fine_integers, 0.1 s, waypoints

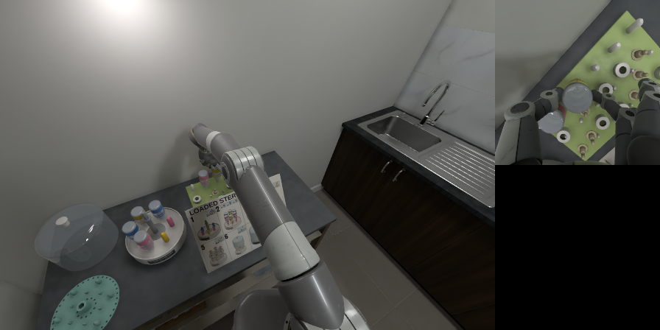R 793 315 128, 24 -10 -96, -40 -92 0, 44, tips 0 -35 175, 30 111 168, 0 32 177, -30 112 167. Base. Camera 22 155 906, 71 -1 -70, -2 -100 0
79263,31503,12798,29981,-6274,4028,4411,0,-3539,17546,3034,11136,16754,0,3202,17747,-3034,11226,16731,0,0,0

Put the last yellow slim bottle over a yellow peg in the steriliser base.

78212,31623,19582,30034,-6024,4017,2911,0,-2506,17371,3034,10557,17208,0,1770,17378,-3034,10638,17130,38,0,-4
